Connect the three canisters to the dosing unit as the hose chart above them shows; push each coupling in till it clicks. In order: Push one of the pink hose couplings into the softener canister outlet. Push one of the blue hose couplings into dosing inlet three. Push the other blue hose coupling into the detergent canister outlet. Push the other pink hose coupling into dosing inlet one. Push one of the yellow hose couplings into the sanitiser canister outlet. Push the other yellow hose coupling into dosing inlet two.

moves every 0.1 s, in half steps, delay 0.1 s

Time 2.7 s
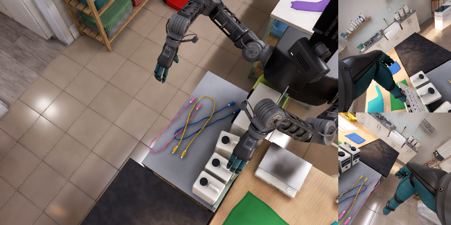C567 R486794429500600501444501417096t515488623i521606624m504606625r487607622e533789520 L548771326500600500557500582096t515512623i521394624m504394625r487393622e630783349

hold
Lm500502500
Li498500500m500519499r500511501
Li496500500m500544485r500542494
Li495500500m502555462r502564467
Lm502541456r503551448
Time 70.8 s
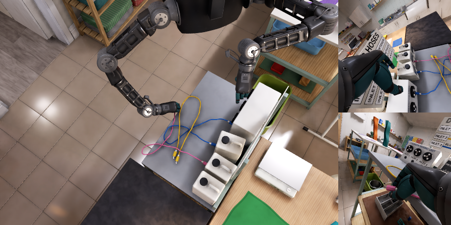C567 R488911434536591522592462507007t515531625i515562626m507544574r490540566e410808454 L561808405500600500509500600041t515492624i515415625m507457574r490460566e649759463

Rt500505500i501493500
Rt500501499i500497499
Rt501509497i502490496m500500499r500500499
R500496500t502518493i503482492m500500497r500500497
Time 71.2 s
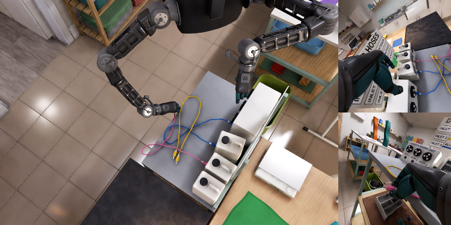C567 R488911434536591522592462507004t515531624i516558626m506544574r490540566e410808454 L561808405500600500509500600041t515492624i515415625m507457574r490460566e649759463

R499470502t503524491i504478490
R500444500i504479491m500500497r500500497
R507430497503508502500m500500497r500500497
R516430494507518504500m500500497
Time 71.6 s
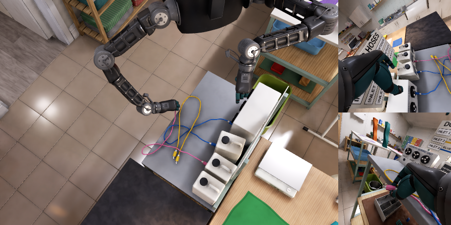C567 R489901433535591522593463505003t515533624i516557625m507544570r490541562e406800455 L561808404500600500509500600041t515492624i515415625m507457574r490460566e649759463

R524446492513534506500m500500497r500500497
R528466490517546507500
R534478489520552506500m500500497r500501497
R538480487522552507500
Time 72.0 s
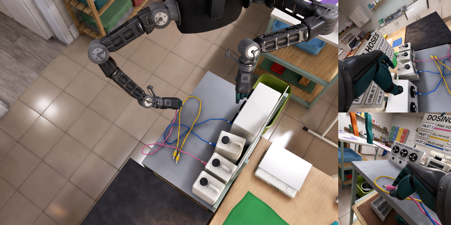C567 R495892431537590522591469472003t515533624i516557625m507544567r490541559e402794458 L561808405500600500509500600041t515492624i515415625m507457574r490460566e649759463

R538480487520552509500
R539482488520552509500m500500497r500501498
R541484489519552508500
R541484489518552510500
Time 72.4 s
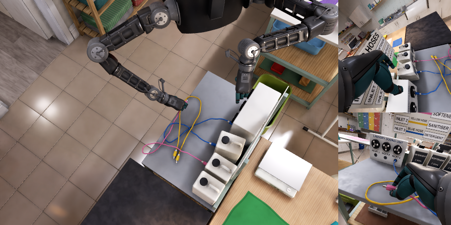C567 R503889429540589521574482435003t515533624i516557625m507544564r490542556e402793458 L561808405500600500509500600041t515492624i515415625m507457574r490460566e649759463

R541486494519552511500
R544488496519552508500
R560492504521552502500
R579494512519552493500
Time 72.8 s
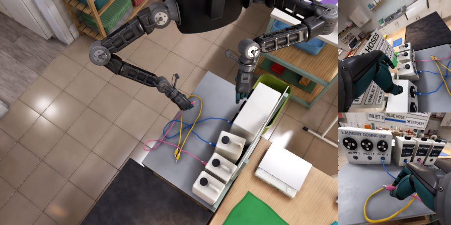C567 R514886428543588519544498410003t514533624i516558625m507544563r490542556e405800456 L561808405500600500509500600041t515492624i515415625m507457574r490460566e649759463

R594498522517554490500
R600506531518554488500t505523491m500501499r500501500
R601510536518552488500
R601512536518552488500
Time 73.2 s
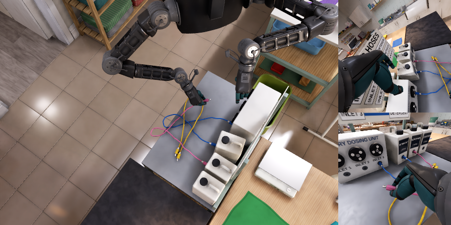C567 R535887434556582511506509401003t515533624i516558625m507545563r490543556e418823457 L561808405500600500509500600041t515492624i515415625m507457574r490460566e649759463

R602510538518552488500e607614534
R603510540518552488500e619604542
R601510539518552488500e627592552
R601512536517552490500e631576559
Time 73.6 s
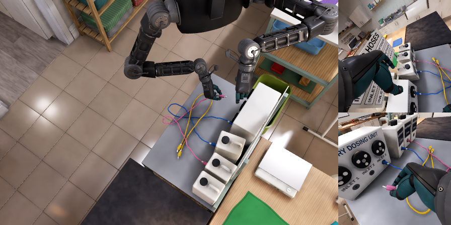C567 R557889442566575498469524408003t515533624i516558625m507545562r490543556e443845466 L561808405500600500509500600041t515492624i515415625m507457574r490460566e649759463

R599516528514546490500e630556554
R594518515511538491500e620536544
R575522493508522496500e590520520
R556522477e562506498
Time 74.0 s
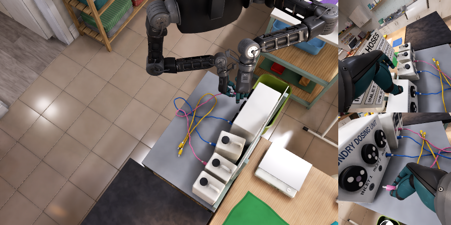C567 R577893445568572486447534422003t514534624i516558625m507545562r490543556e468854475 L561809405500600500509500600041t515492624i515415625m507457574r490460566e649759463

R538514472e538500490
R525506481e526498491 L500500500
R514502490
hold
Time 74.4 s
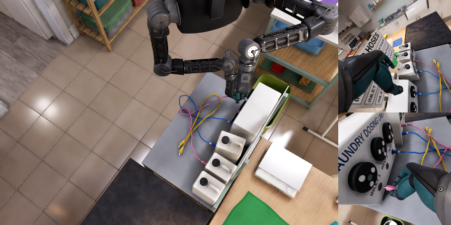C567 R583895441567572486447534422003t514534624i516558625m507545562r490543556e474854473 L561809405500600500509500600041t515492624i515415625m507457574r490460566e649759463

hold
hold
R506502499500502500500t506522492
R511506495502502501500
R512506493502502501500
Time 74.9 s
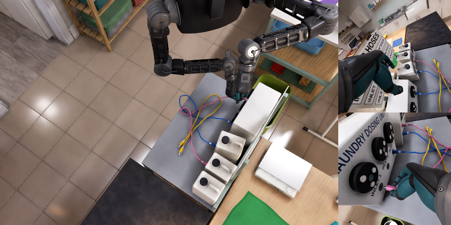C567 R583896441567572485446534423003t515533624i516558625m507545562r490543556e476854473 L561809405500600500509500600041t515492624i515415625m507457574r490460566e649759463

R509504494502502501500
R508500496
R505500496
R505500496
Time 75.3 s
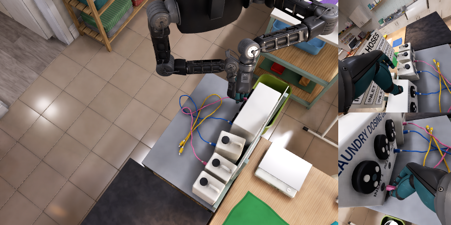C567 R585896440567573486445535424003t515533624i516558625m507545562r490543556e477854473 L561809405500600500509500600041t515492624i515415625m507457574r490460566e649759463

R508500496
R509498494
R510496492
hold
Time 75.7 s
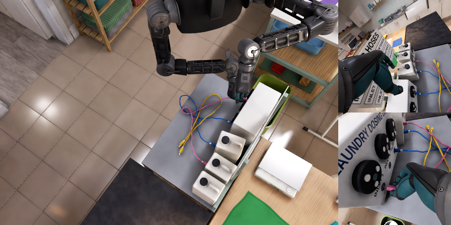C567 R585897439566574486445535424003t513534624i516558625m507545562r490543556e478854473 L561809405500600500509500600041t515492624i515415625m507457574r490460566e649759463

R511496495
hold
Rt509522492
Rt509524491i504477490
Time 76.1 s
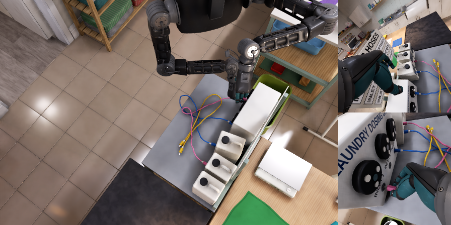C567 R585897439566574486445535424003t513534624i516558625m507545562r490543556e478854473 L561809405500600500509500600041t515492624i515415625m507457574r490460566e649759463

R513492495504502505500t510532485i506469484
R517488492507506512500t510533484i506468483
R520486492510506514500
R523486491512506515500
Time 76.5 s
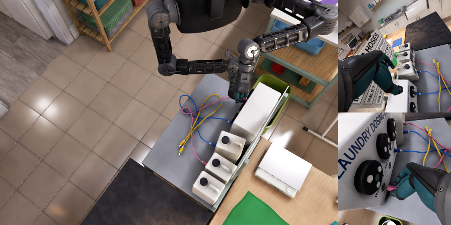C567 R586897439561578487441534427002t512535623i516558626m507545562r490543556e483853473 L561809405500600500509500600041t515492624i515415625m507457574r490460566e649759463

R525486488508506510500e543492486
R529488488503506502500t513531485e532490478
R532488485498504499500t508530486i507465481e527490477
R525490488500504500500e523490480
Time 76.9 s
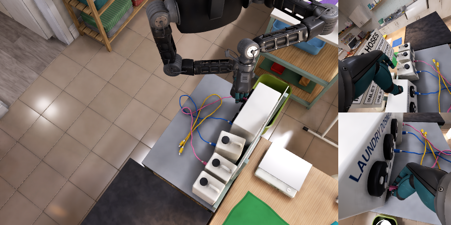C567 R588895438555583489435533431001t513536623i516559626m507545562r490543556e490852470 L561809405500600500509500600041t515492624i515415625m507457574r490460566e649759463

R523490491e521490480
R525490488e516490480
R525492488e516490480
R526492491t518527488e515490478
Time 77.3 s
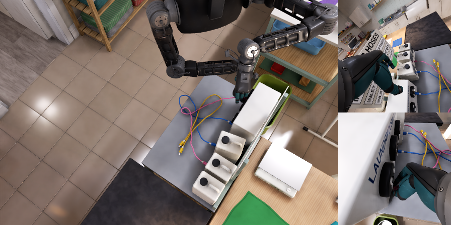C567 R590894436554583488434533432000t501540620i517557625m507545562r490543556e493850466 L560809405500600500509500600041t515492624i515415625m507457574r490460566e649759463

Rt523526489i505471484
Rt519525490i505471483
hold
hold
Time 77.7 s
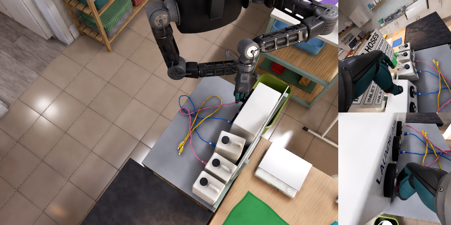C567 R591894436553584488434533433000t498541619i517555625m507545562r490543556e493849465 L560809405500600500509500600041t515492624i515415625m507457574r490460566e649759463

R513494499t512515495i503481491e500496493
R508494503498498496500t502503500i500497499e492496487
R501496506494494491500t500498500i500502500e475502490
R491502506488490485500t502496500i501504500
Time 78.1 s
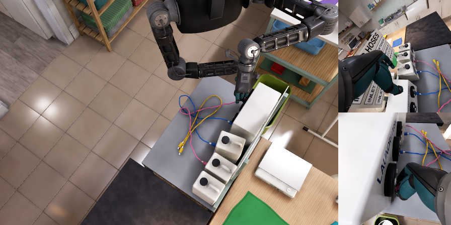C567 R592893437555583488435533432000t496540619i516555625m507545562r490543556e491849463 L561808405500600500509500600041t515492624i515415625m507457574r490460566e649759463

R482506509488490482500t505493501i500507500m500500502r500499502
R475508512490490483500t511491503i499508500m500497504r500499505
R471510514490492486500t515492505i498507501m500500507r500497507
R472508513492494490500t512496504i498503501m500500506r500498507
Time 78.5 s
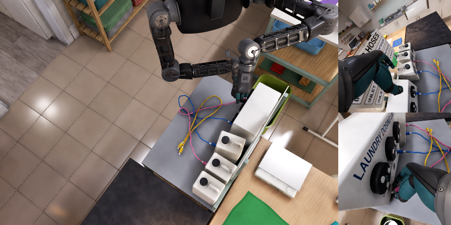C567 R588894439565574485444534424006t504532621i516563625m507543565r490542559e480851463 L561809405500600500509500600041t515492624i515415625m507457574r490460566e649759463

R483504508497496493500t507499502m500500503
Rt503500501i500499500m499500502r500500503
R500500500t502500500m499500502
hold
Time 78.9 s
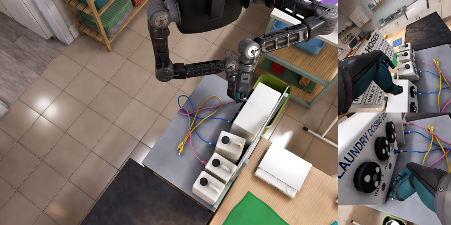C567 R585895440569571485447535422010t514529625i515565626m506544570r490540565e476851463 L561809405500600500509500600041t515492624i515415625m507457574r490460566e649759463

Rm500500502
Rm500500502
Rt501497500i500503500m500500502
R493500500493484503500m500500502
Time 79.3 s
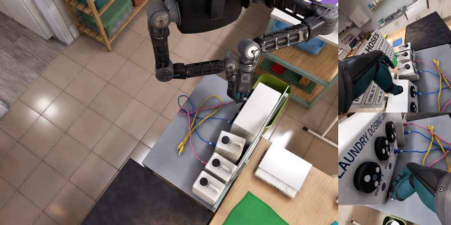C567 R585895440569571485447535423011t515528624i515566626m506543573r490540566e476851463 L561809405500600500509500600041t515492624i515415625m507457574r490460566e649759463

R483498500485466504500e457484464
R473498501481456504500t500499500e442478454
R473498501479454503500e440476457
R476498503481454504500e443474459
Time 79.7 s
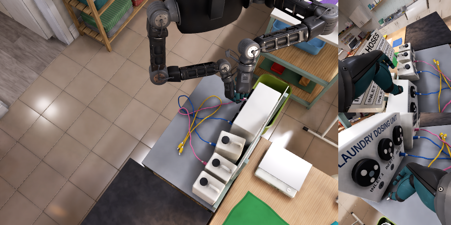C567 R580895441569572496472522407014t515526624i516568626m506544574r490540566e465847455 L561809405500600500509500600041t515492624i515415625m507457574r490460566e649759463

R477498502481454504500e447468460
R476502496481454504500e452466460
R476504496479454505500e454464462
R478504497481458504500e461466464
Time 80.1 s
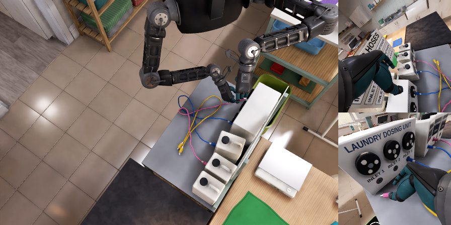C567 R575895441566575509505507400014t515526624i516568626m506544574r490540566e455840447 L561809405500600500509500600041t515492624i515415625m507457574r490460566e649759463

R482504495484464502500
R488502497492476502500
hold
hold
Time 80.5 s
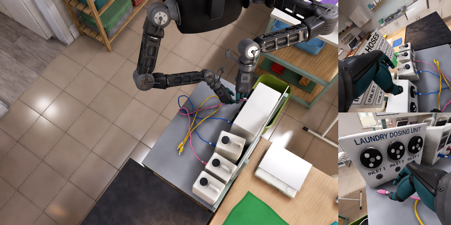C567 R572895440563577515523500403014t515526624i516568626m506544574r490540566e451836442 L561809405500600500509500600041t515492624i515415625m507457574r490460566e649759463

R500502500500500500500
hold
R509506501
R531518504500496500500
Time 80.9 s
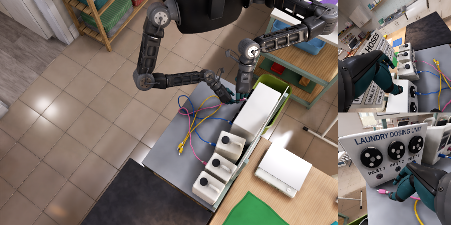C567 R573896440563577515523500403014t515526624i516568626m506544574r490540566e451836443 L561809405500600500509500600041t515492624i515415625m507457574r490460566e649759463

R547528505500494500500
R548536504500496500500
R538536504500498500500e543512505
R521530505500498500500
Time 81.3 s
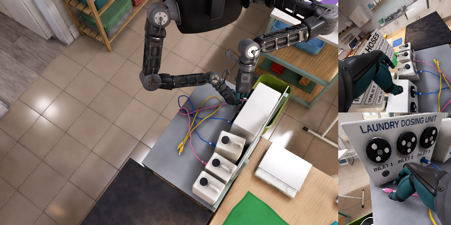C567 R583903442562576517526500404014t515526624i516568626m506544574r490540566e461840444 L561808405500600500509500600041t515492624i515415625m507457574r490460566e649759463

R509520501
hold
hold
R500502500
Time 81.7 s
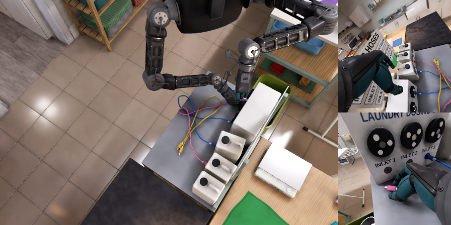C567 R584906442562576517527500404014t516526624i516568626m506544574r490540566e463840444 L561809405500600500509500600041t515492624i515415625m507457574r490460566e649759463

Rt499499500
Rt499504500i500495500
hold
Ri500494500
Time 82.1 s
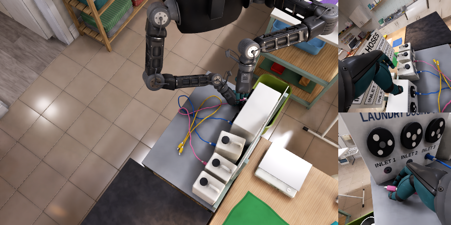C567 R584906442562576517527500404011t516528624i516565626m506544574r490540566e463840444 L561809405500600500509500600041t515492624i515415625m507457574r490460566e649759463

Rt499505500i500494500
Ri500494500
Rt499504500i501493500
Ri500496500
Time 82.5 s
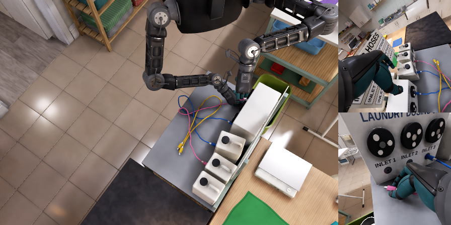C567 R584906442562576517527500404005t516531625i516560626m506544574r490540566e463840444 L561809405500600500509500600041t515492624i515415625m507457574r490460566e649759463

Rt499508498i501491497m500500499
Rt500517494i502483493m500500497r500500497
Rt501524491i504477489
Rm500500497r500500497
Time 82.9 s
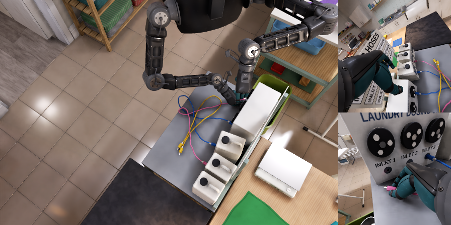C567 R584906442562576517527500404003t516532624i516557626m506544572r490540564e463840444 L561809405500600500509500600041t515492624i515415625m507457574r490460566e649759463

Rt501524491i504477490m500500497r500500497
Rm500500497
Rm500500497r500500497
R498500499
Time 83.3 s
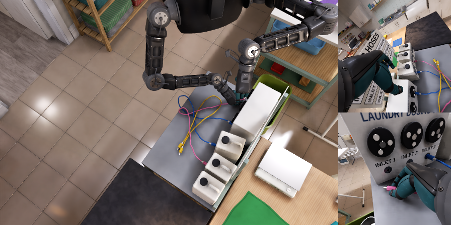C567 R584906442562576517527500404003t516533624i517557626m506544568r490540560e463840444 L561809405500600500509500600041t515492624i515415625m507457574r490460566e649759463

R495480497t502523491m500500497r500501497
R491456496500502500500t502521492i503479491m500500497r500501497
R487452498504512501500t502514496i502486495m500500497
R488462504511524502500t501511497i501489496m500501497r500501498e494502506
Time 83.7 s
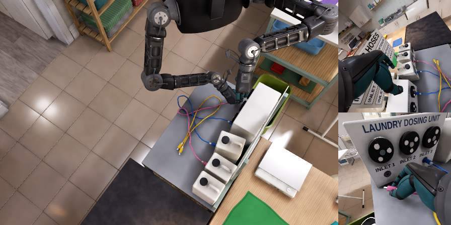C567 R582899441562576516523501403003t516533624i516558626m506544565r490541557e460839444 L561808404500600500509500600041t515492624i515415625m507457574r490460566e649759463

R491476506514536500500t502512497i502487496e505514518
R494486506517544500500t502515495i502485494r500502499e515526532
R493494507519546501500t503518494i503483494e519530539
R493496510519546501500t503520493i503481492e523528542
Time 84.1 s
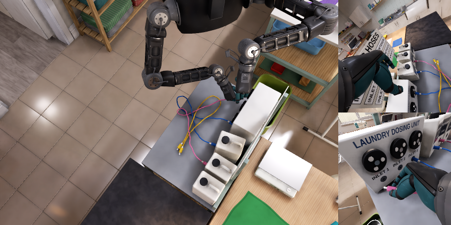C567 R580895442565575506493514401004t516533624i516558626m506545563r490543555e462844449 L561809405500600500509500600041t515492624i515415625m507457574r490460566e649759463

R493500507518548498500t503518494i503482493e523526544
R493502507518548495500t503519493i503481492e524526547
R494504508517548492500t503522492i504479491e525524546
R498504506517546492500t503520493i503480492
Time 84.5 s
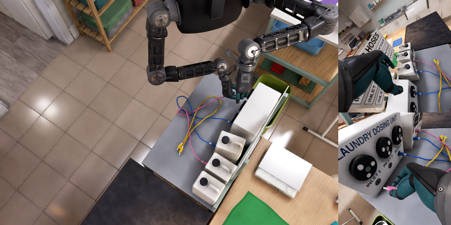C567 R578895444568573493460528412003t516533624i516558626m506545563r490544555e467849459 L561809405500600500509500600041t515492624i515415625m507457574r490460566e649759463

R509504497513534495500t503517494i503482493
R521504487507520497500t503515495i501484494
R524502482t504510497i496487495
R520498485500502500500t502510497
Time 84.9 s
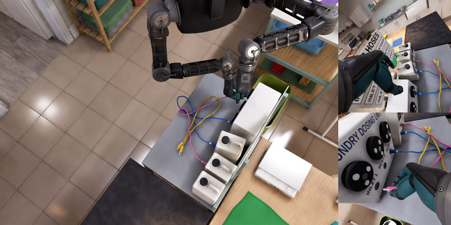C567 R581896441568572485447534423003t514533624i516558626m506545563r490544555e473851464 L561809405500600500509500600041t515492624i515415625m507457574r490460566e649759463

R510500492i502487496
R504500498
hold
hold
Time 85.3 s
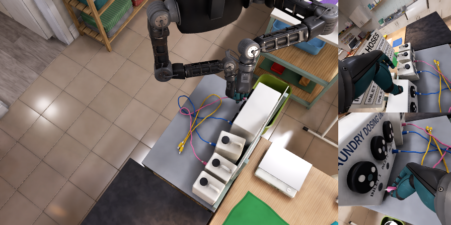C567 R583896440568572485447534423004t514533624i516558626m506545563r490544555e475851463 L561809405500600500509500600041t515492624i515415625m507457574r490460566e649759463

R503500499500502500500
R508498496499510497500
R514496493498516496500
R512496493
